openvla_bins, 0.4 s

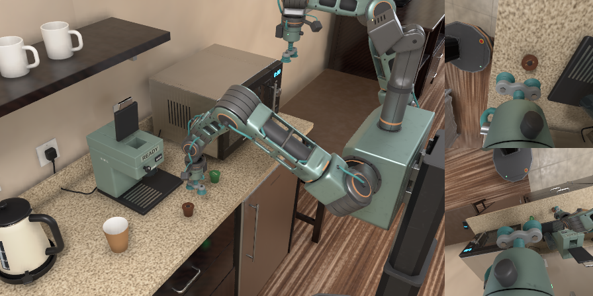R 206 -278 1325, -1 82 57, -56 47 -69, 40. L -91 144 1482, -1 82 57, -83 -32 45, 40. Camera 1073, 1 -82 -57

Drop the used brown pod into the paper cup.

128 128 128 128 128 128 255 122 166 145 128 128 128 255
